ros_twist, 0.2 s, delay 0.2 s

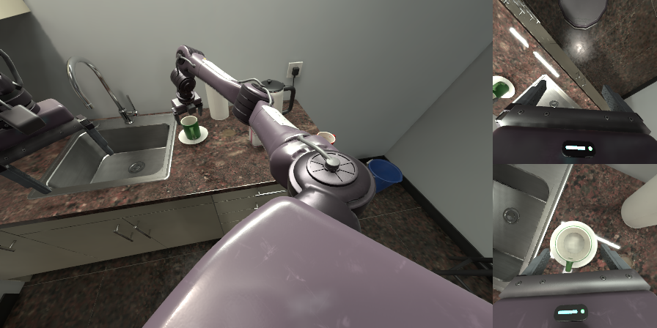R 692 -462 127, 34 -13 -93, -29 -96 2, 100. L 510 -45 314, 0 0 -100, 0 100 0, 110. Camera 101 -67 581, 36 -53 -77, -83 -56 0

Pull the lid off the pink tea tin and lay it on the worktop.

right_twist: {linear: {x: -0.167, y: 0.010, z: 0.030}, angular: {x: -0.64, y: -0.06, z: 0.98}}
right_gripper: {position: 0.090}
left_twist: {linear: {x: -0.001, y: -0.002, z: 0.000}, angular: {x: 0.00, y: 0.00, z: 0.00}}
left_gripper: {position: 0.110}
